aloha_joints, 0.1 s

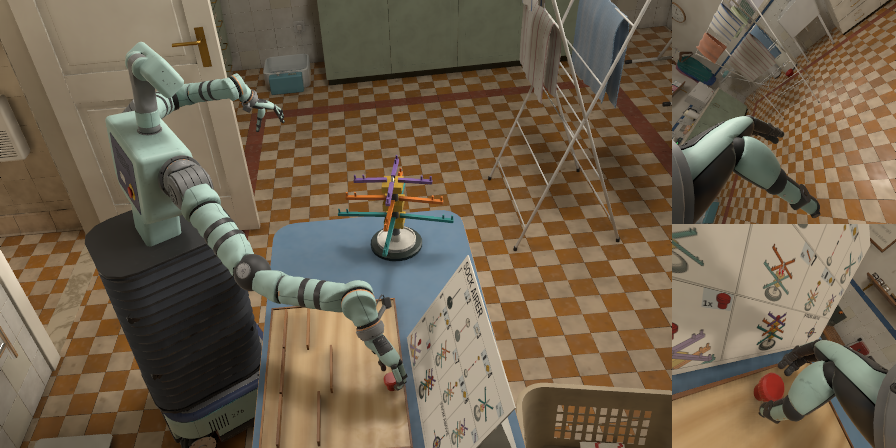R joints 6 65 40 46 46 -77 61, 246 -863 51, -1 0 -100, 0 -100 0, 48, tips 12 9 105, 20 70 105, 5 70 105. L joints 49 65 -33 122 80 -101 88, 505 240 150, 0 0 -100, -100 0 0, 81, tips 13 10 103, 18 -89 104, 3 -90 105. Torso joints 224. Base. Camera -260 -1679 1256, 36 71 -61, 85 -52 -10
[0.859, 1.135, -0.573, 2.122, 1.399, -1.764, 1.532, 1.00, 0.013, 0.010, 0.103, 0.018, -0.089, 0.104, 0.003, -0.090, 0.105, 0.105, 1.131, 0.696, 0.801, 0.796, -1.351, 1.070, 0.59, 0.012, 0.009, 0.105, 0.020, 0.070, 0.105, 0.005, 0.070, 0.105, 0.224, 0.000, 0.000, 0.000]

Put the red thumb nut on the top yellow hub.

[0.858, 1.136, -0.572, 2.122, 1.399, -1.763, 1.532, 1.00, 0.013, 0.010, 0.103, 0.018, -0.089, 0.104, 0.003, -0.090, 0.105, 0.117, 1.121, 0.679, 0.775, 0.778, -1.313, 1.060, 0.46, 0.012, 0.015, 0.105, 0.020, 0.061, 0.106, 0.005, 0.061, 0.105, 0.224, 0.000, 0.000, 0.000]
